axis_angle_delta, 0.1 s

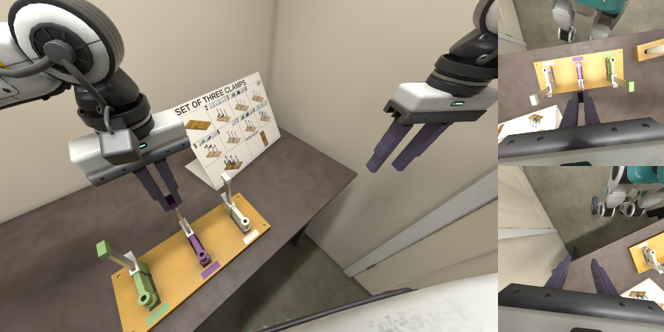R 339 -370 1068, 0 0 -100, 15 99 0, 50. L 367 92 1043, 0 0 -100, -44 90 0, 12. Base. Camera 149 -18 1336, 68 -15 -72, -22 -97 0

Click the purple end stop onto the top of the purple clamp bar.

right position: 0.0 0.0 0.0
left position: -0.1 0.0 -0.5; gripper: 0.0
base: 0.0 0.0 0.0
